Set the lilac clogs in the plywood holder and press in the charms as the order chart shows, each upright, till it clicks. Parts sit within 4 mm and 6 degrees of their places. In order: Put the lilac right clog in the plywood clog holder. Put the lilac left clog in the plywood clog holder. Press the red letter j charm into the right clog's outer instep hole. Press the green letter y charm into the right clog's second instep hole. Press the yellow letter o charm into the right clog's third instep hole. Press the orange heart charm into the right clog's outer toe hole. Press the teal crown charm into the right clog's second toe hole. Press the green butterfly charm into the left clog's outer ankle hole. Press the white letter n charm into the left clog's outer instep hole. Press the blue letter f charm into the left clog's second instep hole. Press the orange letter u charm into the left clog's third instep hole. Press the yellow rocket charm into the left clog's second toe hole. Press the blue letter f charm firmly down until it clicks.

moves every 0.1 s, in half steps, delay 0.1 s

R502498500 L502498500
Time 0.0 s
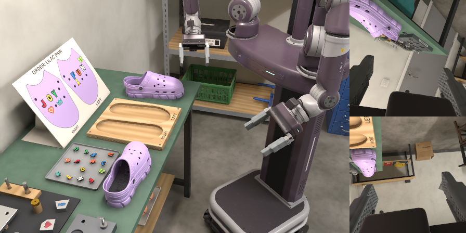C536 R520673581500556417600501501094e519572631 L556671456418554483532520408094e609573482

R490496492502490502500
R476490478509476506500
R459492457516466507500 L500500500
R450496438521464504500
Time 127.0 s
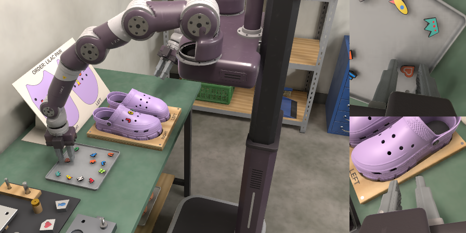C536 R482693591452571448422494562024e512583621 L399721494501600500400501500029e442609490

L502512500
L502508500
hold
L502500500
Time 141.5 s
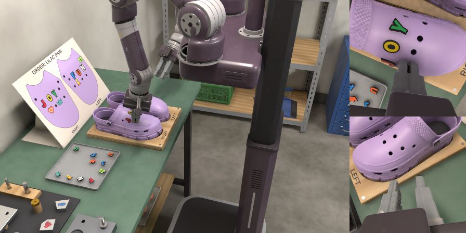C536 R482693591452571448422494562024e511583621 L460701528485597521598518488004e462578520

L495514519496510478500
L497514519503502495500
L497516519509494517500
L495516519511492528500
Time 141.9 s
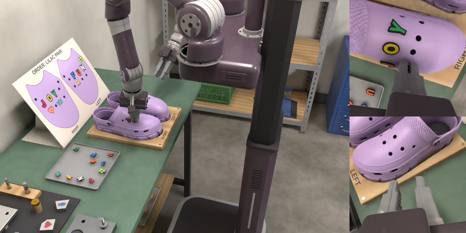C536 R482693591452571448422494562024e511583621 L460701528491598519598512486003e461577520

L495516517512492530500
L493516518510496519500
hold
L493514516
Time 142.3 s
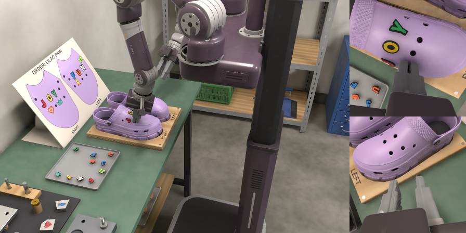C536 R482693591452571448422494562024e511583621 L460701528476594522596527492003e465579522

hold
hold
L493514518500506488500
L493514518497510476500
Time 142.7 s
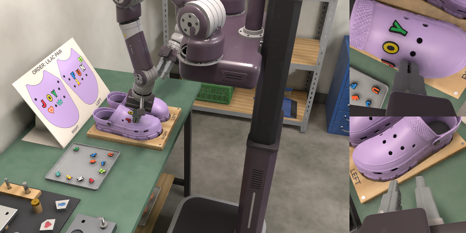C536 R482693591452571448422494562024e511583621 L460701528477595522596525491003e465579522

L493514516498512470500
L493516516501512475500
L494516513511504494500
L494518513521496512500
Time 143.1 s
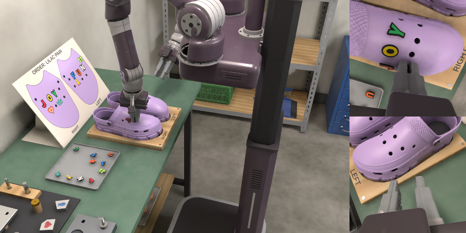C536 R482693591452571448422494562024e511583621 L460701529497598521598506483004e459576519

L492516514526494518500
L492516514527498511500
L492516514526504495500
L492516514526510485500
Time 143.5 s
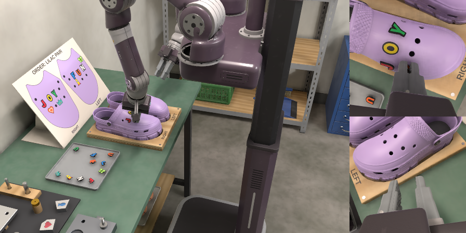C536 R482692591452571448422494562024e511583621 L460701528488592537598517488004e458580513

L492516512528510485500
L494514511529506490500
L494514511520502496500
hold
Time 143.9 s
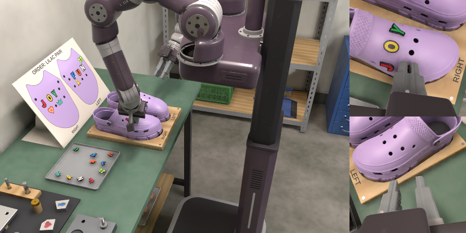C536 R482693591452571448422494562024e511583621 L460701527500584554598510485003e450584500

L494514513502500502500
hold
hold
L497514515489496506500
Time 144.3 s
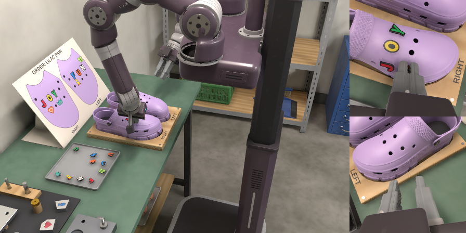C536 R482693591452571448422494562024e511583621 L460701527500583555598510484003e449586497

L497514515478492510500
L497514515472492513500
L497514515472494511500
L496514513474494511500
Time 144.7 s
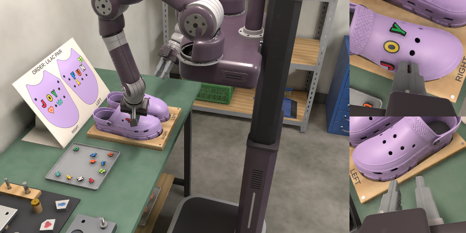C536 R482693591452571448422494562024e511583621 L460701528491591541598515488003e454582506

L496514513476492511500
L497516515482494512500
L495516517488496510500
L495516515495498507500
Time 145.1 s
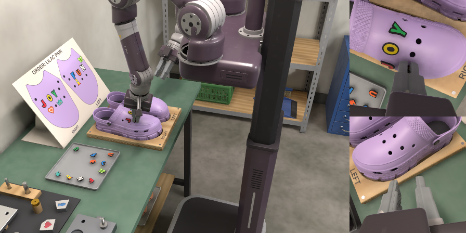C536 R482693591452571448422494562024e511583621 L460701529481595524597522490003e463579518

L495516515500500502500
hold
hold
hold
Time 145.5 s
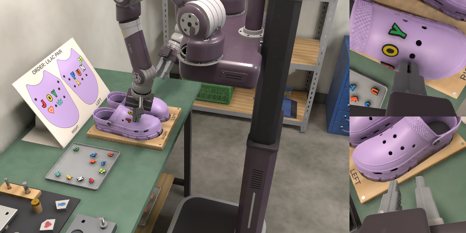C536 R482693591452571448422494562024e511583621 L460701529479595522597524491003e465579522

L495516515500504488500
L495516517498510478500
L495516517497512474500
L495516517498510478500
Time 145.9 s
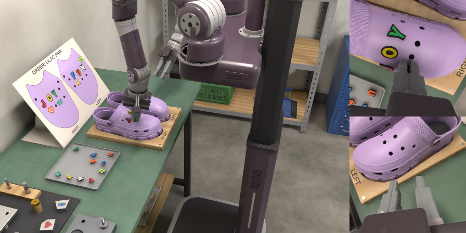C536 R482693591452571448422494562024e511583621 L460701529490597520598513487004e463577521

L495516517502502498500
L495518517507496517500e529524503
L495518517510490529500
L501500504500500500500
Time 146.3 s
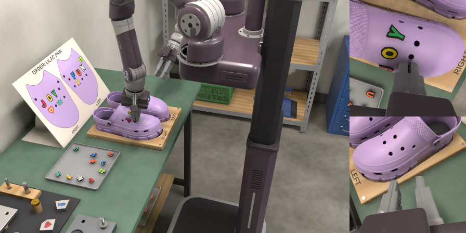C536 R482692591452571448422494562024e511583621 L460701530493598519598510486003e462576520

hold
hold
L500502502
L500502500
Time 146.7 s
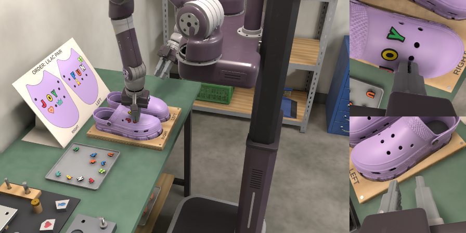C536 R482693592452571447422494562024e512583621 L460701530493598519598510486003e462576520

hold
hold
L499506504
L499510506502500500500
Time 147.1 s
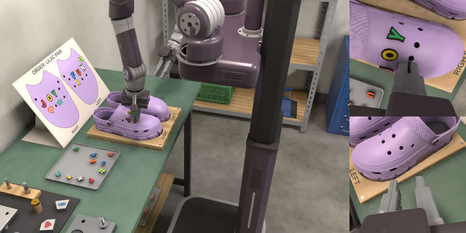C536 R482693592452571447422494562024e511583621 L460701530493598519598510486003e462576520

L497510507514504499500
L497510505528508499500
L498512502536510497500
L498512502538510497500
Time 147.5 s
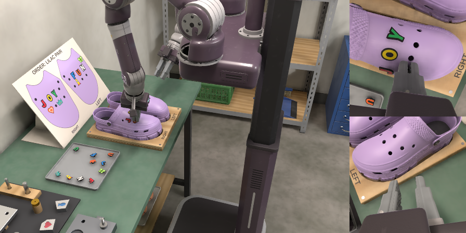C536 R482693591452571448422494562024e511583621 L460701530494594532598512484003e459578516

L498512500536510497500
L498512500532508498500
L498512500518504499500
hold
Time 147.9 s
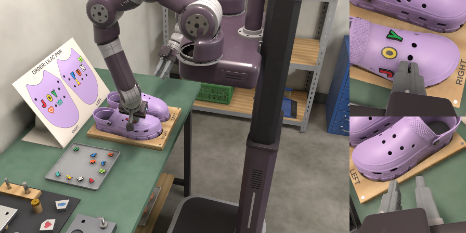C536 R482693591452571448422494562024e512583621 L460701529499583556597515480003e451585500

L498512502498500500500
hold
L498510502
L500500498
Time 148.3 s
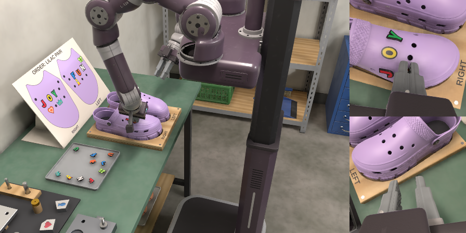C536 R482693591452571448422494562024e511583621 L460701529499583556597515480003e450586498

L498488490
L487478476500492500500
L474468462500482500530
L458454461501480504500
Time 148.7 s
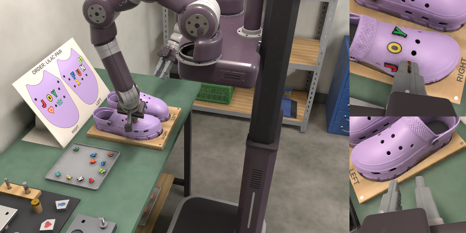C536 R482693592453571447422494562024e511583621 L458699526497583556597515484003e450584496

L442446464500482508500
L429470457500474510500
L423506447499462506500
L431524450498440490500
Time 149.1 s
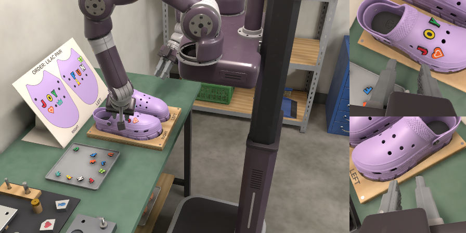C536 R482693591452570447422494562024e512583621 L446691517483582554598520501033e450575486

L445524459499420472500
L455520466502408465500
L457520467502404465500
L459520467504404469500
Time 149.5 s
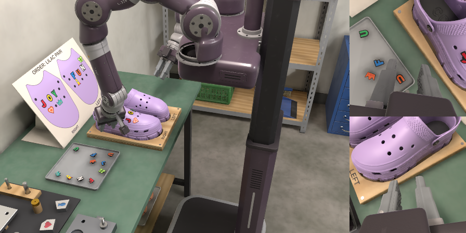C536 R482693591452571448422494562024e512583621 L434696509471586542584502554033e448578484

L459520467507402470500
L457518465509402474500
L457518465510402478500
L459520467513400481500
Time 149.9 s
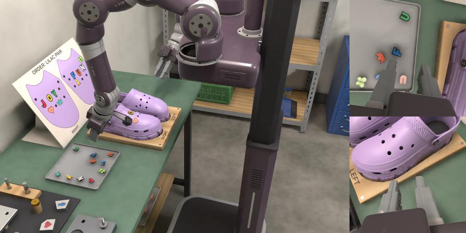C536 R482693591452571448422494562024e512583621 L425700502466591526529484594033e446579486

L459520467515398485500
L460518469516400489500
L460518469519400490500
L460518469521400492500
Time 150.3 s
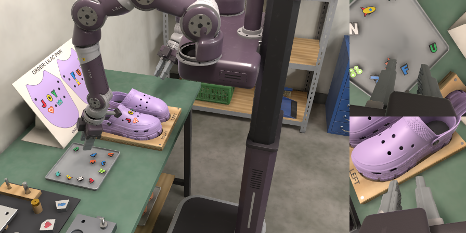C536 R482693591452571448422494562024e512583621 L416704495463592512459472587033e444582487

L459518467519404494500
L461518469510432490500
L466518472503466483500
L465516474500484480500
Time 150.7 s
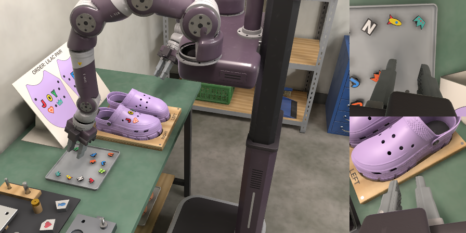C536 R482693591452571448422494562024e512583621 L408708488466594501417469547033e443587487

L465516474500488480500
L467516478502490479500
L473516477500492480500
L475516474499494482500
